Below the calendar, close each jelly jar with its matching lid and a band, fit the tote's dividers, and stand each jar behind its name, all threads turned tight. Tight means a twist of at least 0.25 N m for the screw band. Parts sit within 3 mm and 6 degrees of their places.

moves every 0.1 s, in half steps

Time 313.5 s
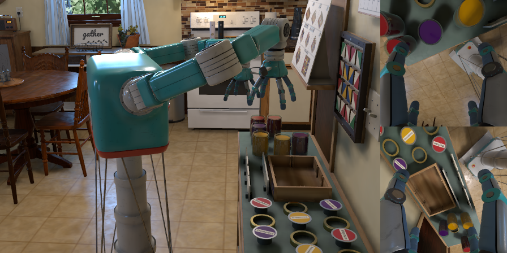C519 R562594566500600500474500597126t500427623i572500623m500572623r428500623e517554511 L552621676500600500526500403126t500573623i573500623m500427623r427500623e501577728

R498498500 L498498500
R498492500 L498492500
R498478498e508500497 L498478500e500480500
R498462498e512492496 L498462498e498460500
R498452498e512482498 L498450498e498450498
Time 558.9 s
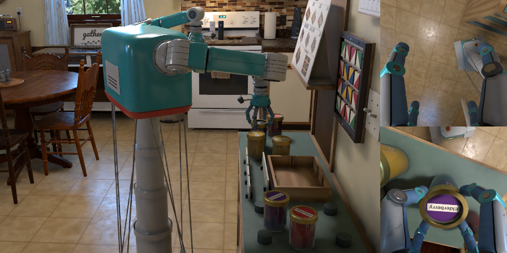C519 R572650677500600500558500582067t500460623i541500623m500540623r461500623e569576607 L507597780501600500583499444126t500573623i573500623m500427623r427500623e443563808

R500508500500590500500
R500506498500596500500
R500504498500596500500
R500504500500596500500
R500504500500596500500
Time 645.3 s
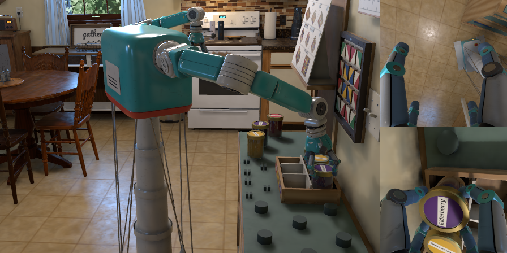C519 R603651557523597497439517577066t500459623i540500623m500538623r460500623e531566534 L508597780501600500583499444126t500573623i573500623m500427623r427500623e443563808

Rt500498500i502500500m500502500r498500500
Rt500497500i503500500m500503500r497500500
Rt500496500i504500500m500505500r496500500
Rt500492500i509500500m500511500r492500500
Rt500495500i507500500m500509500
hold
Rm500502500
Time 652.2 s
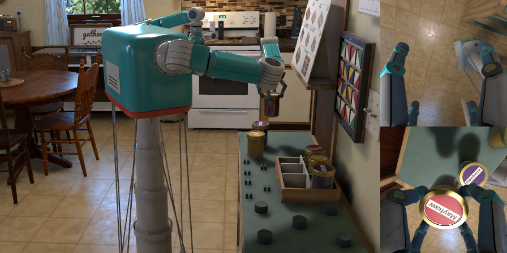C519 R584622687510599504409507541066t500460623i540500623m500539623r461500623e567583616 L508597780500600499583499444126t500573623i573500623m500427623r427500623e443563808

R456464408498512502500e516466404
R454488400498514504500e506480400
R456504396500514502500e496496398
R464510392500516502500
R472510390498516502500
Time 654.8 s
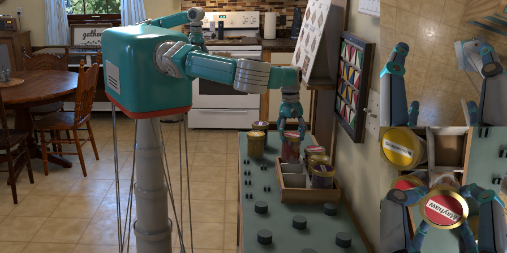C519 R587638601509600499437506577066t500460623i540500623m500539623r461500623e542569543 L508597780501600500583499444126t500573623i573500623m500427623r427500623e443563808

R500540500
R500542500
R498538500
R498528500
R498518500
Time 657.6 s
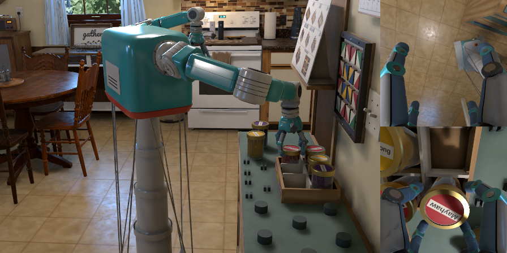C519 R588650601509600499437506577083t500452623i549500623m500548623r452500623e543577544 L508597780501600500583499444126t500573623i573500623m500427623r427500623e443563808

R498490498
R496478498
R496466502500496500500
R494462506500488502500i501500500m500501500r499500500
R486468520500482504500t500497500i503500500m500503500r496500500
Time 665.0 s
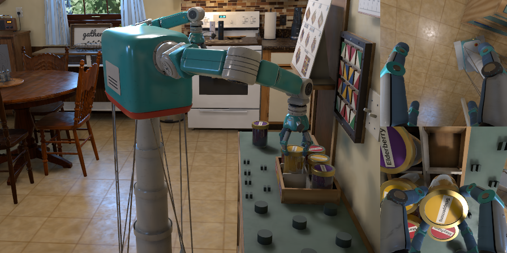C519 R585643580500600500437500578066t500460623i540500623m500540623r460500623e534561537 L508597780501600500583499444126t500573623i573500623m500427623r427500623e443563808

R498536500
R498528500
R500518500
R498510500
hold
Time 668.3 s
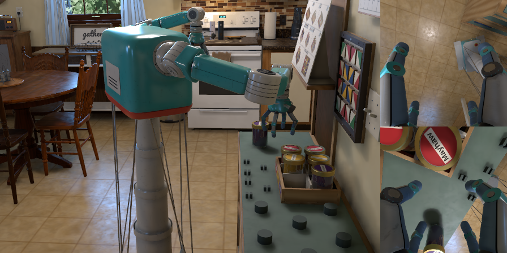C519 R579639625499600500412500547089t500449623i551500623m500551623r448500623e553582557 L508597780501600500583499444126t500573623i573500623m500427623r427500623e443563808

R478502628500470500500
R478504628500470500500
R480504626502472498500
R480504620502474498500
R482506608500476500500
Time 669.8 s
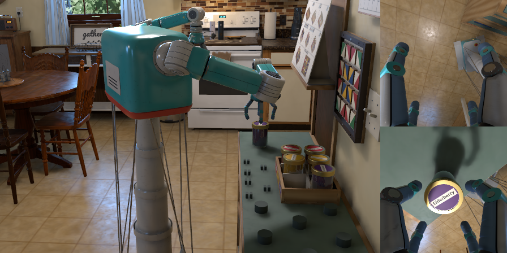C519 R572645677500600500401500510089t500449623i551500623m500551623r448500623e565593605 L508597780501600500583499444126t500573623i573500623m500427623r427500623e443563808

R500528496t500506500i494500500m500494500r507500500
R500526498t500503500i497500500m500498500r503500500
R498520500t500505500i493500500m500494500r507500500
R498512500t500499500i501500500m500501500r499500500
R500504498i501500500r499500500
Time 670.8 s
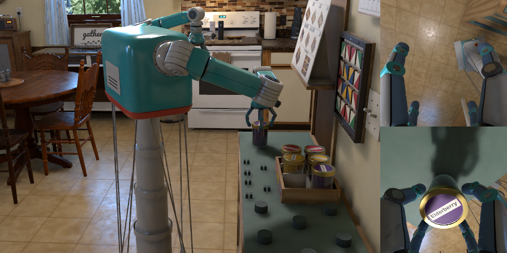C519 R572652677500600500400500510074t500456623i544500623m500544623r456500623e564596605 L508597780501600500583499444126t500573623i573500623m500427623r427500623e443563808

Rt500505500i495500500m500495500r505500500
Rt500505500i495500500m500495500r505500500
Rt500505500i495500500m500495500r505500500
Rt500501500i498500500m500498500r502500500
Rt500510498i485500497m500485497r514500497
Rt500519495i473500492m500473492r527500492
Rt500525492i465500487m500465487r535500487
hold
Rr533500488
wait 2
R496484488
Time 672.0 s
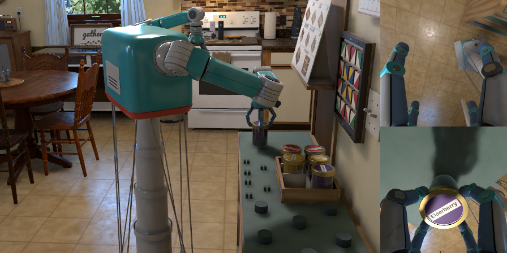C519 R572652677500600500401500510065t500461623i540500623m500540623r461500623e564596605 L508597780501600500583499444126t500573623i573500623m500427623r427500623e443563808

R496472476
R494460456
R490452436500502500500
R488444416500504500500
R488442402500506502500
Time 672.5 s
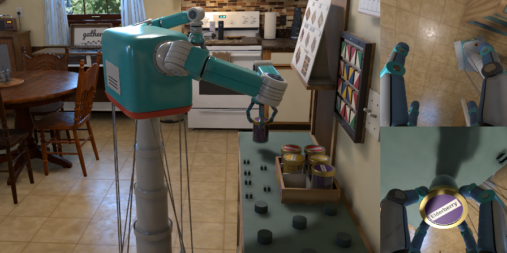C519 R571642663500600500401500512065t500461623i540500623m500540623r461500623e565591591 L508597780500600499583499444126t500573623i573500623m500427623r427500623e443563808

R488442396500508500500
R486446394500510500500
R484450392500512500500
R484454390498516500500
R484460388498520502500
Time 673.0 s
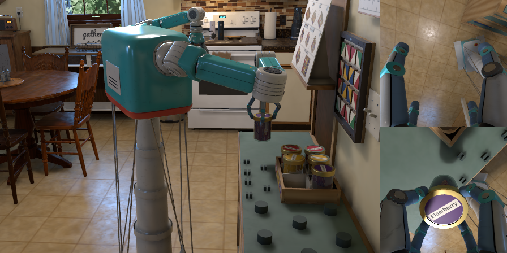C519 R568629634501600500403500522065t500461623i540500623m500540623r461500623e557580562 L508597780500600499583499444126t500573623i573500623m500427623r427500623e443563808

R486464388500524502500
R490468388500524500500
R494470386500524500500e412400422
R500474386500526500500e404382438
R506476386498526500500e406374462
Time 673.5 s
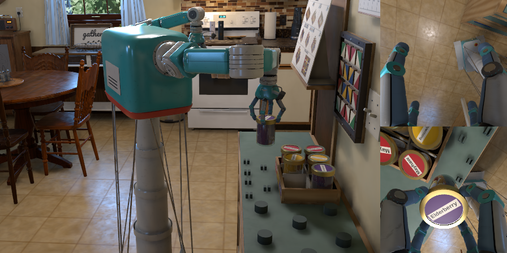C519 R566622603500600501410500544065t500461623i540500623m500540623r461500623e535555538 L508597780500600500583499444126t500573623i573500623m500427623r427500623e443563808

R510478384498526500500
R516480384500526500500
R524488386500526500500
R530496390500526500500
R536512404500526500500
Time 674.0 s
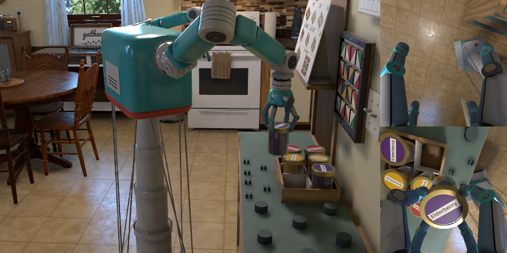C519 R571619572500600501424499565065t500461623i540500623m500540623r461500623e517531538 L508597780501600500583499444126t500573623i573500623m500427623r427500623e443563808

R538528420498524500500
R538544450498520500500
R536548474500516500500
R528542492500510500500
R516528500498506500500
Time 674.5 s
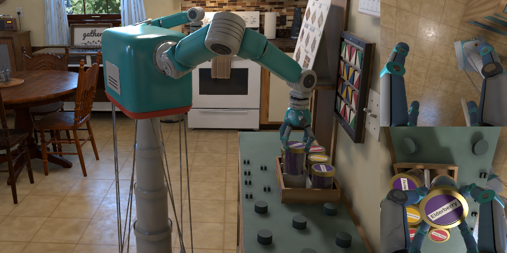C519 R581631559499600501436499577065t500461623i540500623m500540623r461500623e523540536 L508597780501600500583499444126t500573623i573500623m500427623r427500623e443563808

R506510504
R500498502
R500494502500500498500
hold
R498494500
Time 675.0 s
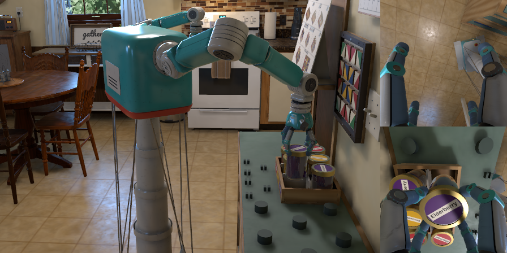C519 R582633559500600500437500577065t500461623i540500623m500540623r461500623e524543536 L508597780501600500583499444126t500573623i573500623m500427623r427500623e443563808

R498500498
R500508498
R502520498
R502528498
R500536500
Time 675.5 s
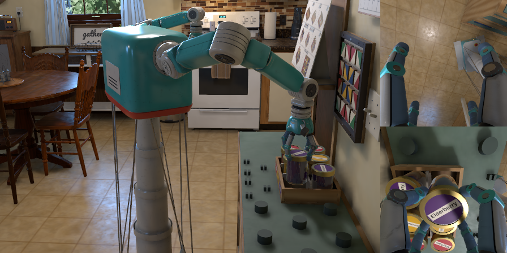C519 R583638559500600500437500577065t500461623i540500623m500540623r461500623e526546535 L508597780501600500583499444126t500573623i573500623m500427623r427500623e443563808

R498542500
R498540500
R498532500
R498522500
R498512502
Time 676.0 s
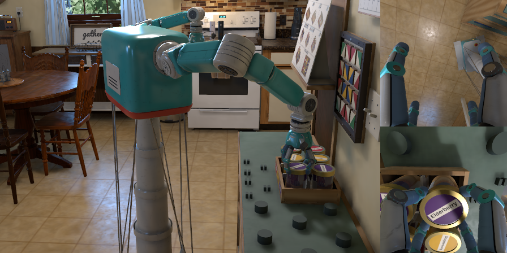C519 R583649559500600500437500577065t500461623i540500623m500540623r461500623e529554535 L508597780501600500583499444126t500573623i573500623m500427623r427500623e443563808

R500502500
hold
hold
R500496500
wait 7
Rt500521494i469500490m500469490r530500490
Rt500510498i485500497m500485497r514500497
Rt500499500i500500501m500500501r500500501
Rt500498500i502500500m500502500r498500500
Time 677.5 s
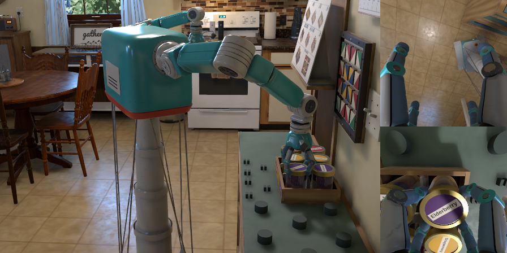C519 R583649559500600500437500577068t500459623i541500623m500541624r460500623e529554535 L508597780501600500583499444126t500573623i573500623m500427623r427500623e443563808

Rt500497500i503500500m500503500r497500500
Rt500497500i503500500m500503500r497500500
Rt500493500i506500500m500506500r493500500
Rt500494500
hold
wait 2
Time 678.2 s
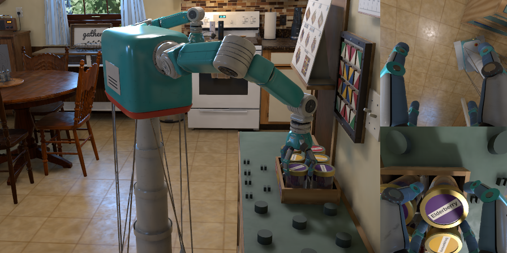C519 R583649559500600500437500577083t500452623i548500623m500548624r452500623e529554535 L508597780501600500583499444126t500573623i573500623m500427623r427500623e443563808

R498488500
R498474500
R504452500
R512434504t500499501i502500500m500502500r498500500
R518426506t500490501i510500500m500510500r490500500
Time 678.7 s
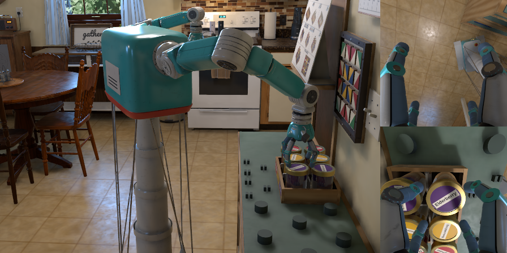C519 R584640560500600500437500577084t500451623i549500623m500548624r452500623e527549535 L508597780501600500583499444126t500573623i573500623m500427623r427500623e443563808

R522428506t500483501i518500500m500518500r482500500
R522440504t500478500i520500500m500521500r480500500
R516458504t500483499i517500499m500517499r483500499
R508478502t500492499i509500499
R502490500
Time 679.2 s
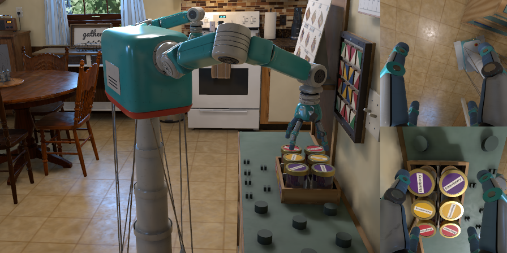C519 R589627561500600500437500578126t500427623i572500623m500572623r428500623e527546536 L508597780501600500583499444126t500573623i573500623m500427623r427500623e443563808

Rr499500500
hold
hold
hold
hold
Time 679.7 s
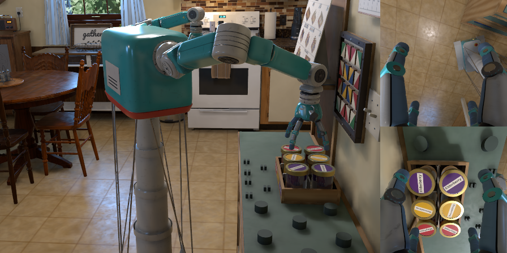C519 R589627561500600500437500577126t500428623i572500623m500573623r427500623e527546536 L508597780501600500583499444126t500573623i573500623m500427623r427500623e443563808

hold
hold
hold
hold
hold
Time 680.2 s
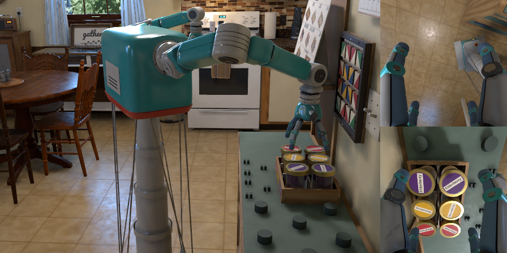C519 R589627561500600500437500577126t500428623i572500623m500573623r427500623e527546536 L508597780501600500583499444126t500573623i573500623m500427623r427500623e443563808

done
